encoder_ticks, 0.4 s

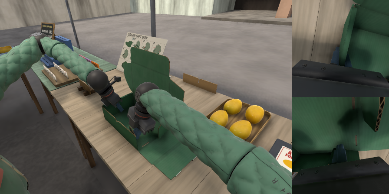R joints 95 46 -94 126 105 -78 80, 563 -74 21, -19 21 -96, -4 -98 -20, 0. L joints 106 48 -107 134 71 -77 89, 620 136 20, 39 0 -92, 0 -100 0, 9. Torso joints 460. Base. Camera 299 -484 513, 53 66 -53, 76 -65 -5
3127,2566,982,3481,3244,1161,2956,0,3258,2593,828,3574,2853,1167,3058,9,460,0,0,2048

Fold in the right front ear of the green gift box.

3151,2627,973,3490,3207,1153,2905,0,3248,2593,818,3579,2810,1175,3073,0,457,0,0,2049
